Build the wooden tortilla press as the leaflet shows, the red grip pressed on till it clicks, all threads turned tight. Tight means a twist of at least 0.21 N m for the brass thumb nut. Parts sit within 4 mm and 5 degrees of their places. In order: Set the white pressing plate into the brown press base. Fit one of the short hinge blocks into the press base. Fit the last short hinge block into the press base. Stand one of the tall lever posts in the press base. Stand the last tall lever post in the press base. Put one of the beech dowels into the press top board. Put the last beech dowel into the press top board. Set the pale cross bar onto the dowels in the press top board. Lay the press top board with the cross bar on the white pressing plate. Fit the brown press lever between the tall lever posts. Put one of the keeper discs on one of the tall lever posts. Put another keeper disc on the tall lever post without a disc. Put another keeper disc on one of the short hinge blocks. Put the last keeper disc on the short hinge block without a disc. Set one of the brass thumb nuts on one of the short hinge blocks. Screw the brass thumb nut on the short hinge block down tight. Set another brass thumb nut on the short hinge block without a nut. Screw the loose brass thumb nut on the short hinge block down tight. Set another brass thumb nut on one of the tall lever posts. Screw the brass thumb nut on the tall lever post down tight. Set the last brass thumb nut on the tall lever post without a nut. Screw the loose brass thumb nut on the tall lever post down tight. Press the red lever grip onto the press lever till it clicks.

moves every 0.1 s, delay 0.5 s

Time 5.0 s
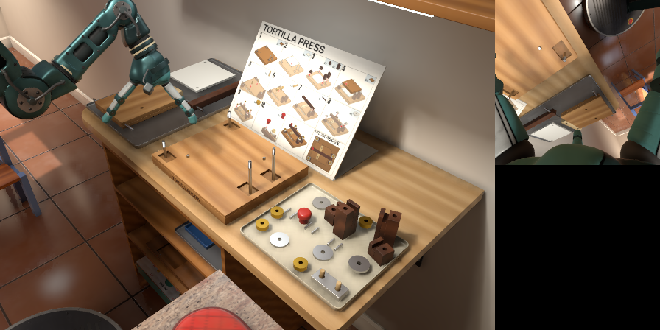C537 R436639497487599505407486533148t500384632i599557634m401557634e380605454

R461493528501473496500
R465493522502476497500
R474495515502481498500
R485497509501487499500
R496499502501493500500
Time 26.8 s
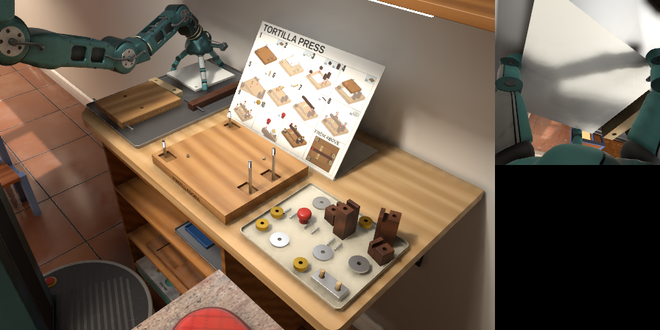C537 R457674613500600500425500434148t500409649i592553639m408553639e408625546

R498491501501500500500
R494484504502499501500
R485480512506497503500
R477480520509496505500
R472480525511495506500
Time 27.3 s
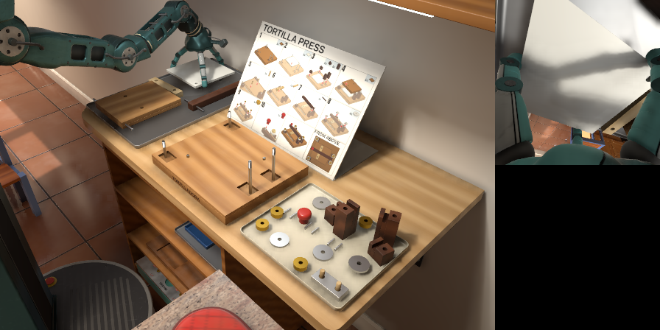C537 R457672613500600500425500434148t500409649i592553639m408553639e408624546

R471479526511494506500
R470478524512494506500
R469477522512494507500
R468477520511494507500
R469476518511494507500
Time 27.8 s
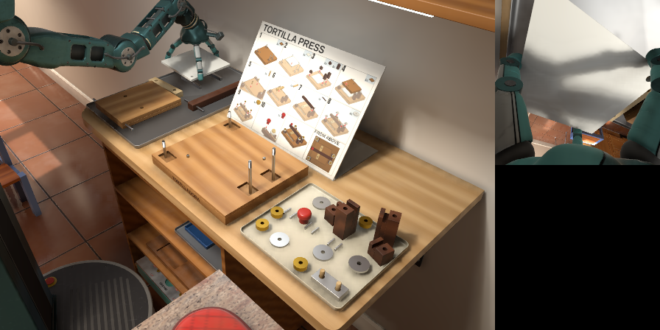C537 R451665618496600508427502432148t500409649i592553639m408553639e407624547

R470473516511495506500
R477470511511496505500
R498471499508501501500
R521476486505507498500
R534482478502510496500
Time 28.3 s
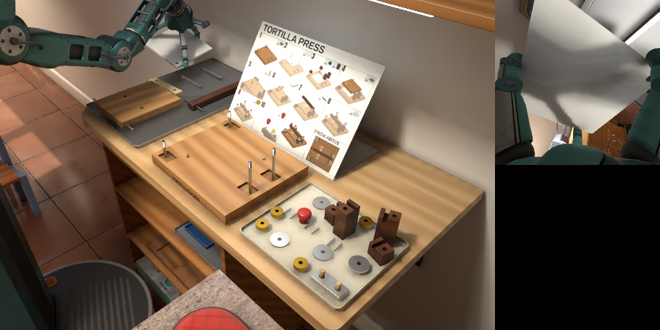C537 R435654631483595527434509425148t500409649i592553639m408553639e403625549

R536486476500511495500
R537487476500511495500
R535487476500511495500
R534487474500512495500
R533486472500512495500
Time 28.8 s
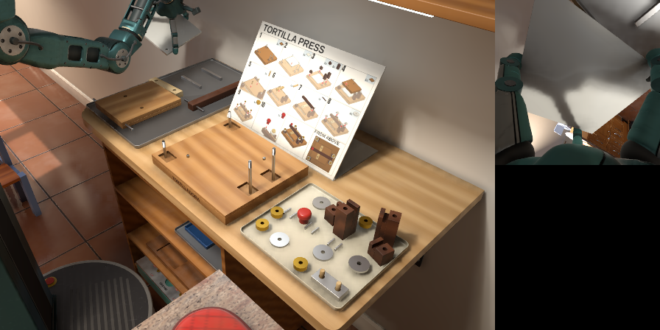C537 R430640634479589541434518427148t500409649i592553639m408553639e403626548

R531486471500512495500
R530486469500513496500
R528486469500513496500
R528486468500512496500
R527486467500512496500
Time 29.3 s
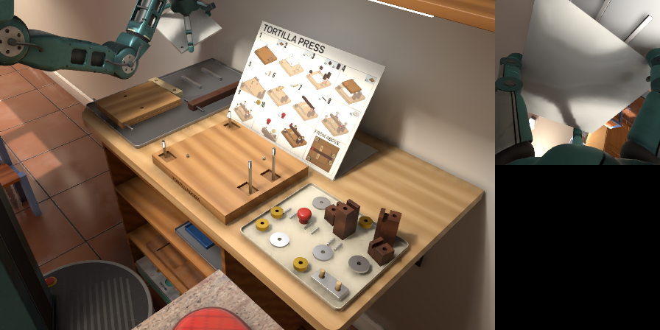C537 R450632620498590544422526443148t500409649i592553639m408553639e410628542

R526486466500513496500
R524486464501514496500
R522486464501514497500
R520486462501514497500
R518486461502514497500
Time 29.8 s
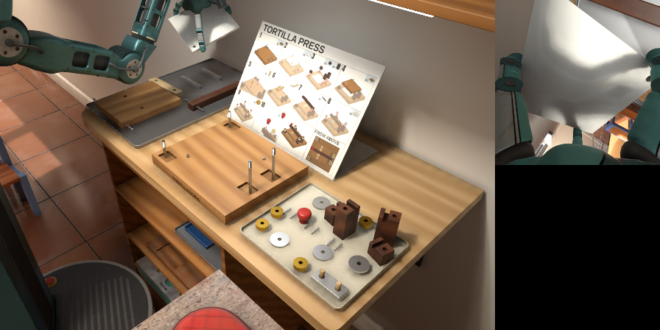C537 R465626605513589544414532460148t500409649i592553639m408553639e414629539

R517487461502514497500
R517487461502514497500
R516487460502514497500
R513487459502515497500
R510488458503515497500
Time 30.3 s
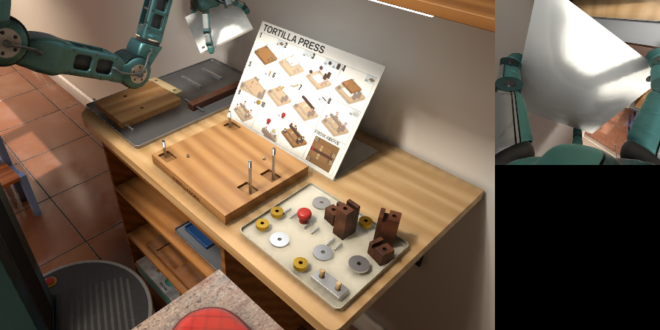C537 R477619587528587541409538483148t500409649i592553639m408553639e418630534

R508488458504515497500
R506489457504515497500
R505489456504515498500
R505493456503515499500
R506498457502515500500
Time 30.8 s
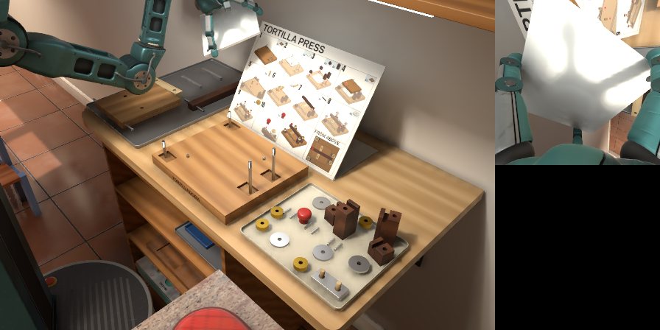C537 R486613566543583535410543508148t500409649i592553639m408553639e422631528

R505510460501514504500
R504520463499512507500
R504528467498509509500
R504532471497508510500
R504535473497508511500
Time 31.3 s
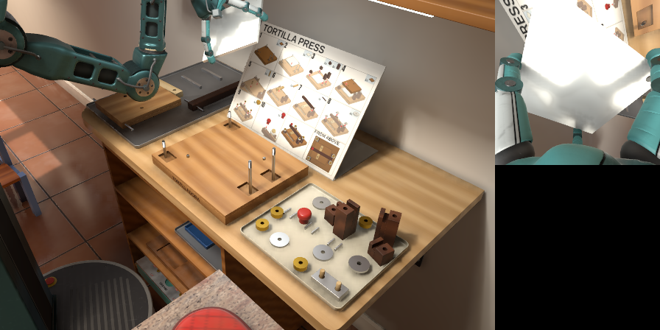C537 R490607543555579528418545535148t500409649i592553639m408553639e426633521

R503535474497507511500
R502535473497507511500
R501534473497507511500
R498534472498508511500
R496533472498508511500
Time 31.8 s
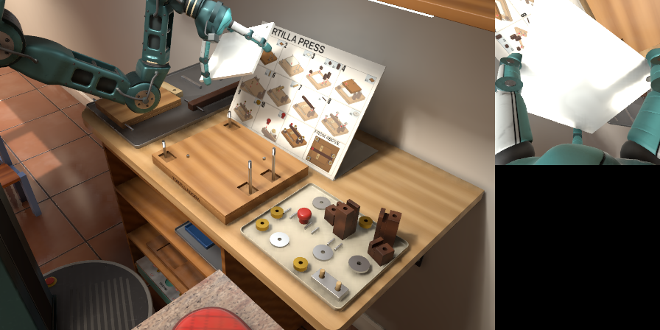C537 R492619524550585516422536550148t500409649i592553639m408553639e427637512

R492533472498508511500
R490532472498508511500
R489533472499508511500
R489533472499508511500
R490531473499508511500
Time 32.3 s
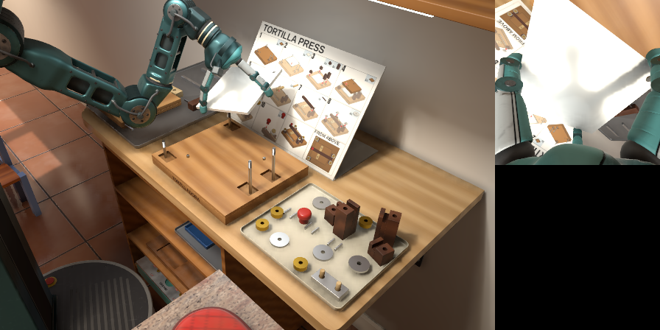C537 R493637510534594507423523559148t500409649i592553639m408553639e426643504

R491529475499507510500
R493522481499505508500
R494515487499504506500
R497507493
R498504496499501501500
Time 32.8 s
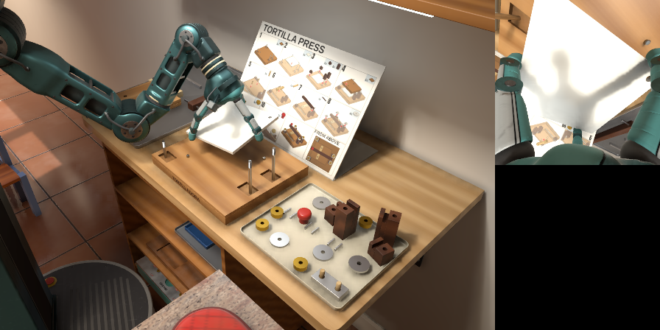C537 R487655495515599501429510570148t500409649i592553639m408553639e423648496

hold
hold
hold
hold
hold
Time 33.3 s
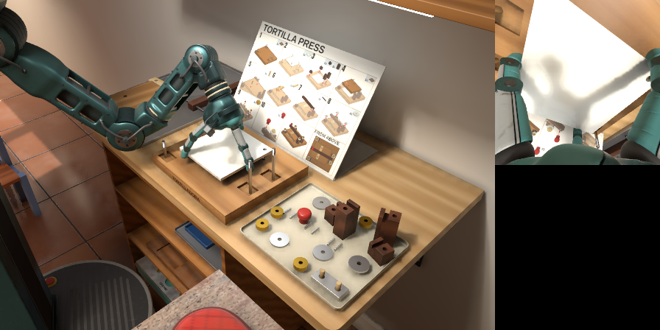C537 R483666486502600499435502576148t500409649i592553639m408553639e421651491

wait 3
R500502500
R500505501500500501500
R499506501
R499504501
R500502500
hold
hold
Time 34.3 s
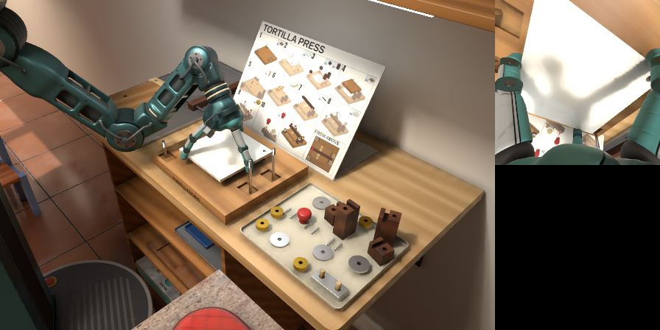C537 R483666486502600499435502576148t500409649i592553639m408553639e421651491

Rt500495497i502501498m498501498
Rt500493496i505503497m496503497
Rt500492494i505503496m495503496
R499500500t500492495i505503497
Rt500489492m496502497
Rt500488491
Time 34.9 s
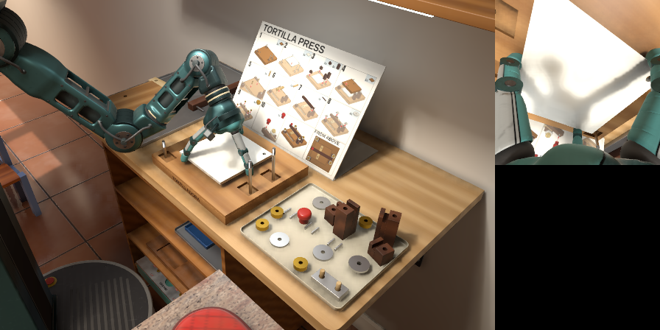C537 R483669486501600498435502576148t500409649i592553639m408553639e420652491

Rt500489491i500500499
Rt500492494
Rt500495496m499501499
Ri501501499
hold
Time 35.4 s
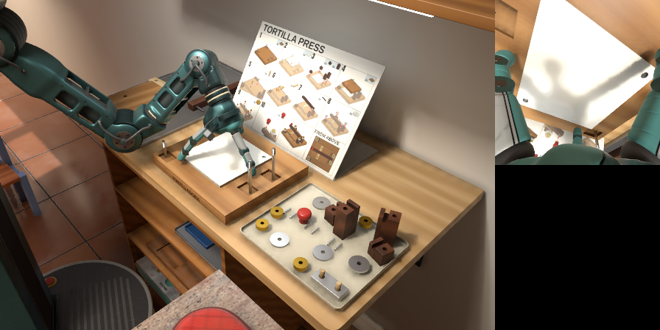C537 R483669486501600498435502576148t500397642i599557635m404555636e420652491

hold
R501490500t500517512i493496505m507496505
R503481498t500523516i488493508m512493508
R511477490t500523516i486492510m514492510
R520480481500499500500t500514509i489494508m511494508
R529482472501499501500t500510506i491495507m509495507
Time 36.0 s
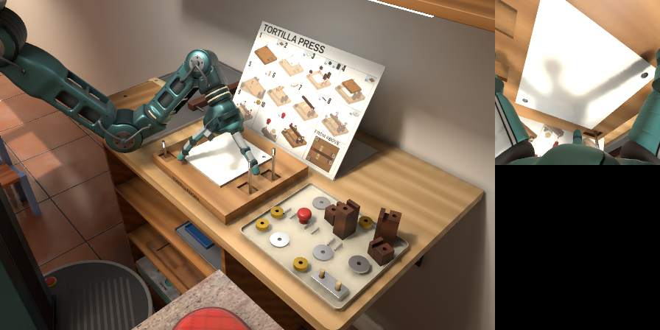C537 R483669486501600499435502576148t500384632i599557634m401557634e420652491

R532483467501499501500t500508503i489494507m510494507
R529481463501498500500t500507502i489493507m511493507
R522480461t500505501i489494505m511494505
R506477459501498499500t500503500i491495503m510494503
R492477460t500503500i491495501m509495501
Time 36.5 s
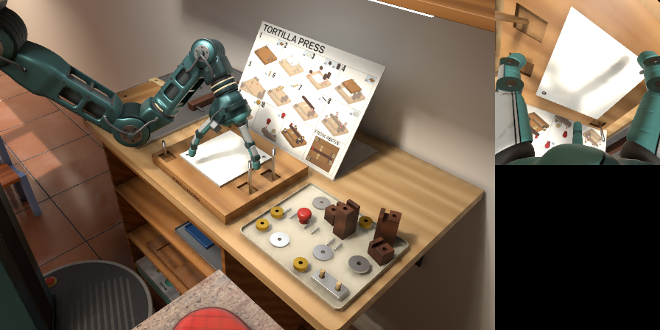C537 R489660481501600499434501575148t500410650i584549645m416549645e426646490

R484479464500499500500t500504500i489494500m510494500
R483483470500499500500t500506500i490494500m509495500
R486488478500498500500t500509500i490494500m509495500
R490492484t500509500i490494500m510494500
R495495492t500508500i490494500m510494500
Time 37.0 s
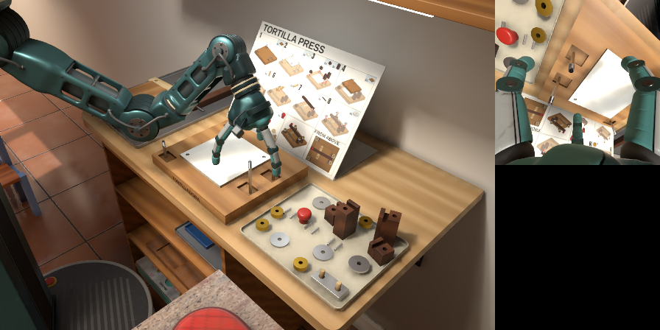C537 R498649461500600501432499573143t500420653i569540653m431540653e436634478

Rt500507500i490494500m510494500
R500500500499500500500t500508500i490494500m510494500
Rt500508500i490494500m510494500
Rt500509500i490494500m510494500
Rt500509500i490494500m510494500
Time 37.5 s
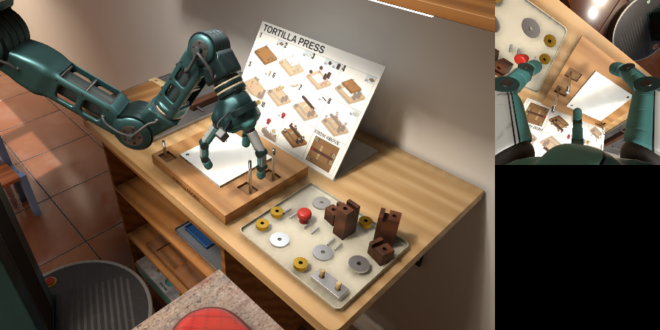C537 R492642448500600501430499572111t500432653i553531653m446531653e436634469

Rt500509500i495497500m505497500
Rt500510500i496497500m505497500
Rt500512500
Rt500501499i497498499m503498499
Rt500509498i487493496m513493496
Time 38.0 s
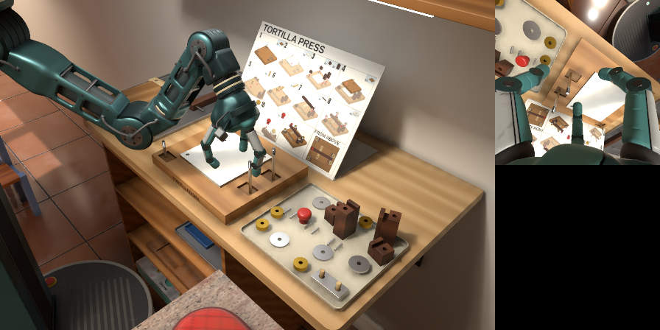C537 R491642448500600500430500572080t500444653i539522653m461523653e436634469

R501498501t500505500i499500500m501500500
R503490502t500508499i494497499m506496499
R507483504t500501501i506504502m494503502
R514485507
R519492510m495503501
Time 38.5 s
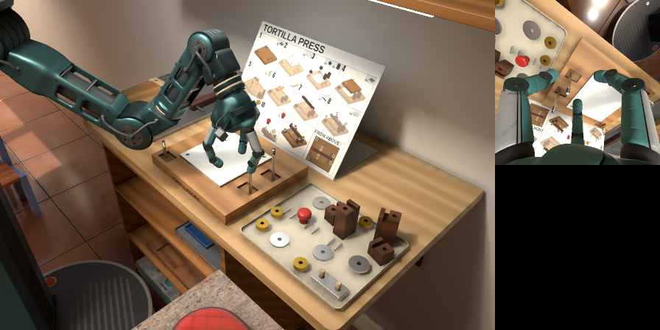C537 R491642448500600500430500572063t500456653i532519652m468519652e436634469

R519496510
R515498508
R508499504
hold
hold
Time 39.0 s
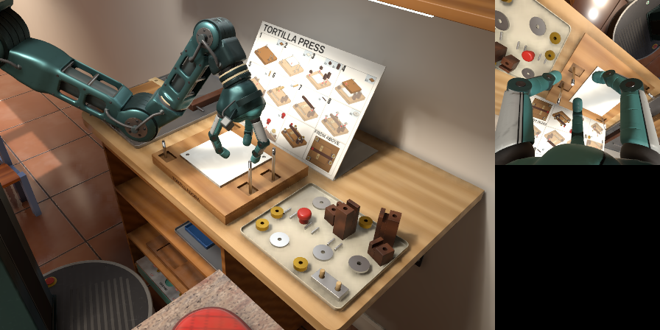C537 R495637450500600500430500572057t500462653i531518652m469518653e439629470

hold
hold
R500500501
B500500499
R500500501 B500500498
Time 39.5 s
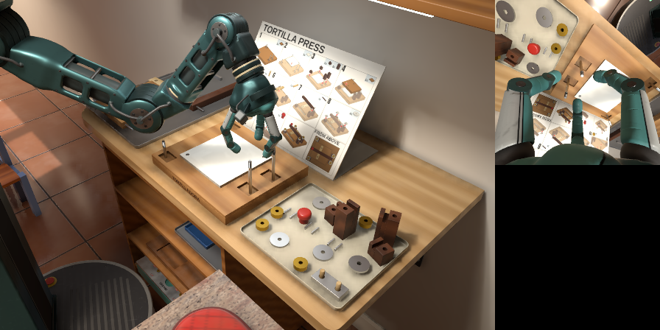C537 R501636453500600500431500572059t500462653i533519653m468519653e442624472

R500500502 B500500496
B500500495
R500500502500499500500 B500500495
R500500504 B500500494
R501500506500499500500 B500500493
R501500506500499500500 B500500492
R501499507 B500500492
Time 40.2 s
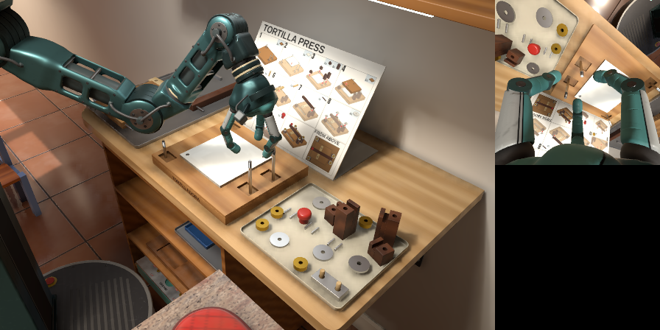C537 R501636453500600500431500572059t500462653i533519653m468519653e442625472

R501499508500498500500 B500500491
R501500509 B500500491
R501500510500498500500 B500500490
R502500510500498500500 B500500489
R502500510500498500500 B500500487
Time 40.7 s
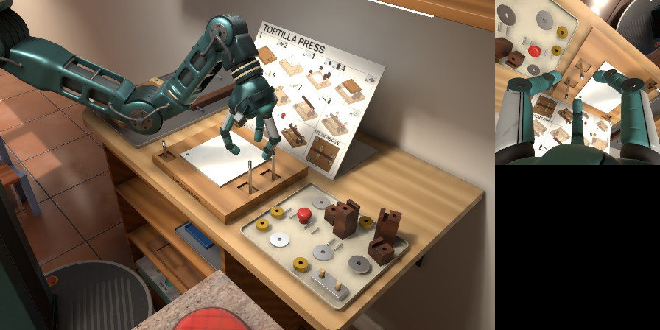C537 R500636451500600500431500573059t500462653i533519653m468519653e442625471

R502500511501498500500 B500500487
R502500513501498500500 B500500486
R502500514500497500500 B500500486
R502500515500497500500 B500500485
R502500515500497500500 B500500484
